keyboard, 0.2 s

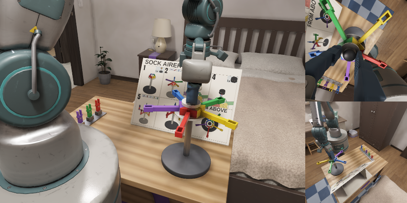R 120 290 609, -1 100 0, -17 0 -99, 40. Camera 543, 1 44 90, 100 -1 0

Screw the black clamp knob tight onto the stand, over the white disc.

> d7 w2 q21 x12
